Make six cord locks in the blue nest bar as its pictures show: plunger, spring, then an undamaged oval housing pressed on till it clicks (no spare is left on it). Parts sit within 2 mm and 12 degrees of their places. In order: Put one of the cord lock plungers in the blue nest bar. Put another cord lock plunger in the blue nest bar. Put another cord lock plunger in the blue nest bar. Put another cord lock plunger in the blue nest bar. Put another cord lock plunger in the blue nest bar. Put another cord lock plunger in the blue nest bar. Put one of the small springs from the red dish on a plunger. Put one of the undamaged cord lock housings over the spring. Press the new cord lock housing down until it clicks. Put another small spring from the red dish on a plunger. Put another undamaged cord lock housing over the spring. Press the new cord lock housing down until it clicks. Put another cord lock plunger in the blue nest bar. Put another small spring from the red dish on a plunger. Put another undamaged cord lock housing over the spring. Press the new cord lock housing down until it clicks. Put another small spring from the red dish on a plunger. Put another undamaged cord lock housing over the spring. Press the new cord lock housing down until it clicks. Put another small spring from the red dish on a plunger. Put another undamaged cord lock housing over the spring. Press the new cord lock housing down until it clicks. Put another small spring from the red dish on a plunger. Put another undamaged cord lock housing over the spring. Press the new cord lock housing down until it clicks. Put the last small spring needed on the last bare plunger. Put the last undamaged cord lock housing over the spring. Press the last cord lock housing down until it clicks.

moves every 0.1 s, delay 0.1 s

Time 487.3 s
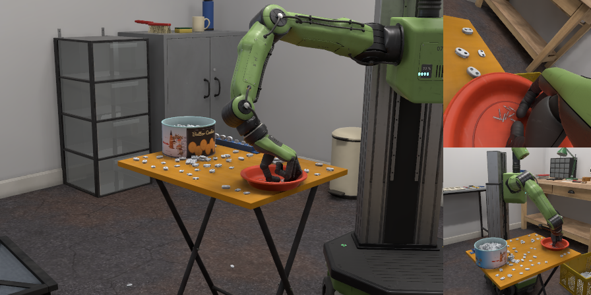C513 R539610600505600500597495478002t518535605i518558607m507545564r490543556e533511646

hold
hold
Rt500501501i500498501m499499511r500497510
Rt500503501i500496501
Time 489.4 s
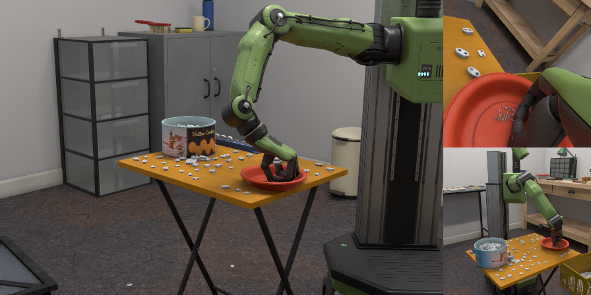C513 R539610600505600500597495478000t517539606i519551607m506544568r490541560e533511646

R500489500e500488500
R501480500e500481500
R501473501e500477500
R501471501e500476500
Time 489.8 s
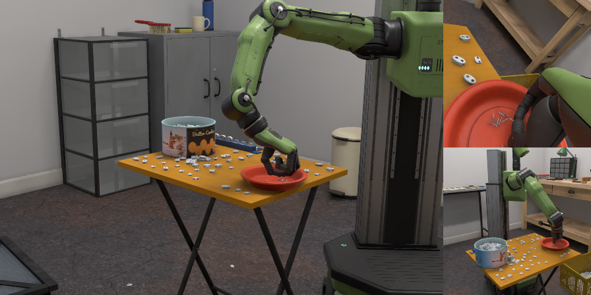C513 R539604600505600500597495478000t517539606i519551608m506544568r490541560e533506646

R500474501e500477500
R500476501e500478500
R500480501e500479500
R501488501e500485500
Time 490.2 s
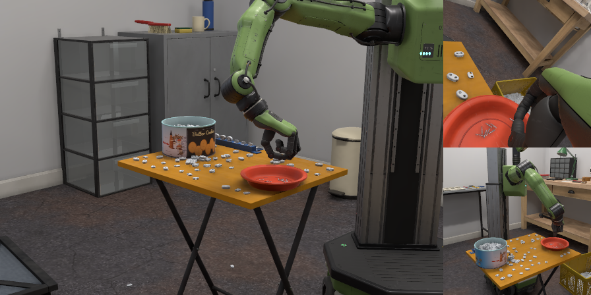C513 R539593600506600500597494478000t517539606i519551608m506544568r490541560e533496646

hold
hold
hold
hold
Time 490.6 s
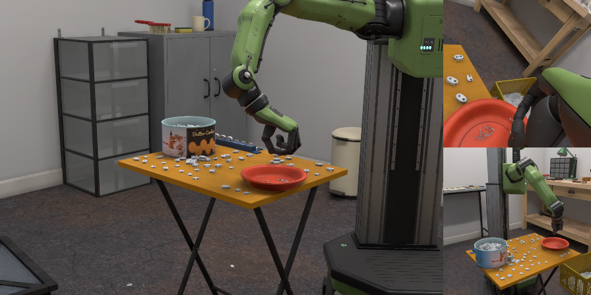C513 R539591600505600500597495478000t517539606i519551608m506544568r490541560e533492646

R500499500
R500498500
R500494500e500494500
R500491500e500491500
Re500493500
